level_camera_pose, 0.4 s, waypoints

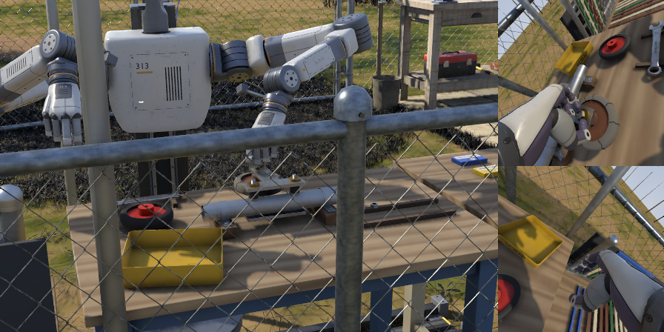R -377 429 1442, 0 100 0, 17 0 -99, 48, tips 15 15 124, 24 78 125, 6 79 125, -10 40 66, -21 39 60. L 14 549 1648, 0 100 0, 44 -1 90, 11, tips 17 -29 107, 18 -66 108, 7 -44 74, -10 -39 65, -21 -39 59. Base. Camera 651, -1 31 95, 100 2 0
R406607611500600500517500401048t500500500i500500500m500500500r500500500l500500500 L504637662500600500544499590011t500500500i500500500m500500500r500500500l500500500 B500500500

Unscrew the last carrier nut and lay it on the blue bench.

R406607611500600500517500402049l501500500 L503637662500600500589500546011m500500499r500500501
